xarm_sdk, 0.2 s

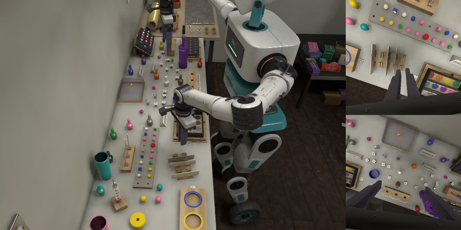R 379 -340 262, 0 0 -100, 0 -100 0, 128. L 400 208 100, 0 0 -100, 29 -96 0, 14. Base. Camera 578 1018 1029, -12 -72 -69, -99 17 0
right.set_servo_cartesian([378.9, -339.9, 261.8, -179.9, 0.0, 0.0])
right.set_gripper_position(850)
left.set_servo_cartesian([400.5, 207.9, 100.2, 179.7, -0.1, 17.1])
left.set_gripper_position(94)
base.move(0.0, 0.0, 0.0)

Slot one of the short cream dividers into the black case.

right.set_servo_cartesian([378.9, -339.9, 261.8, -180.0, 0.0, 0.0])
left.set_servo_cartesian([408.1, 234.9, 81.2, 180.2, -0.3, 6.1])
